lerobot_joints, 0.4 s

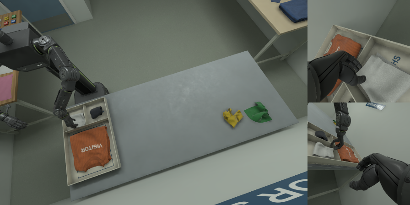R joints 74 70 -97 116 71 -14 5, 501 -181 201, 25 27 -93, 63 68 37, 41, tips 13 12 105, 18 65 105, 4 66 106, -10 66 102, -24 67 92. L joints 88 27 -122 86 64 -47 60, 553 127 76, -23 15 -96, -94 22 26, 22, tips 13 -22 104, 17 -57 105, 4 -56 105, -11 -57 102, -23 -58 92. Torso joints 800. Base. Camera 1002 782 1187, -36 3 -93, 27 96 -7
{"right_j1.pos": 74.5, "right_j2.pos": 70.2, "right_j3.pos": -96.8, "right_j4.pos": 115.9, "right_j5.pos": 70.7, "right_j6.pos": -14.4, "right_j7.pos": 5.1, "right_grip.pos": 50, "right_thumb_x.pos": 12.7, "right_thumb_y.pos": 12.5, "right_thumb_z.pos": 104.9, "right_index_x.pos": 17.5, "right_index_y.pos": 65.3, "right_index_z.pos": 105.2, "right_middle_x.pos": 3.8, "right_middle_y.pos": 66.2, "right_middle_z.pos": 105.5, "right_ring_x.pos": -10.2, "right_ring_y.pos": 66.1, "right_ring_z.pos": 102.5, "right_little_x.pos": -23.6, "right_little_y.pos": 67.1, "right_little_z.pos": 92.1, "left_j1.pos": 87.9, "left_j2.pos": 27.4, "left_j3.pos": -122.3, "left_j4.pos": 86.1, "left_j5.pos": 64.2, "left_j6.pos": -47.1, "left_j7.pos": 60.3, "left_grip.pos": 27, "left_thumb_x.pos": 12.6, "left_thumb_y.pos": -22.0, "left_thumb_z.pos": 104.4, "left_index_x.pos": 17.2, "left_index_y.pos": -57.0, "left_index_z.pos": 104.9, "left_middle_x.pos": 3.5, "left_middle_y.pos": -56.1, "left_middle_z.pos": 105.4, "left_ring_x.pos": -11.0, "left_ring_y.pos": -57.2, "left_ring_z.pos": 102.3, "left_little_x.pos": -23.3, "left_little_y.pos": -58.2, "left_little_z.pos": 92.2, "t1.pos": 799.6, "forward.pos": 0.0, "left.pos": 0.0, "turn_left.pos": 0.0}

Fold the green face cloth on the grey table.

{"right_j1.pos": 74.4, "right_j2.pos": 70.2, "right_j3.pos": -96.8, "right_j4.pos": 115.9, "right_j5.pos": 70.7, "right_j6.pos": -14.4, "right_j7.pos": 5.1, "right_grip.pos": 51, "right_thumb_x.pos": 13.2, "right_thumb_y.pos": 11.8, "right_thumb_z.pos": 104.3, "right_index_x.pos": 17.6, "right_index_y.pos": 65.1, "right_index_z.pos": 105.2, "right_middle_x.pos": 3.8, "right_middle_y.pos": 66.2, "right_middle_z.pos": 105.5, "right_ring_x.pos": -10.2, "right_ring_y.pos": 66.2, "right_ring_z.pos": 102.4, "right_little_x.pos": -23.6, "right_little_y.pos": 67.3, "right_little_z.pos": 92.1, "left_j1.pos": 87.9, "left_j2.pos": 33.2, "left_j3.pos": -122.3, "left_j4.pos": 95.8, "left_j5.pos": 53.3, "left_j6.pos": -47.7, "left_j7.pos": 70.9, "left_grip.pos": 16, "left_thumb_x.pos": 12.5, "left_thumb_y.pos": -26.7, "left_thumb_z.pos": 104.4, "left_index_x.pos": 18.2, "left_index_y.pos": -54.2, "left_index_z.pos": 105.0, "left_middle_x.pos": 3.5, "left_middle_y.pos": -51.6, "left_middle_z.pos": 105.4, "left_ring_x.pos": -11.0, "left_ring_y.pos": -51.6, "left_ring_z.pos": 102.3, "left_little_x.pos": -23.2, "left_little_y.pos": -53.6, "left_little_z.pos": 92.2, "t1.pos": 799.6, "forward.pos": 0.0, "left.pos": -0.1, "turn_left.pos": 0.0}
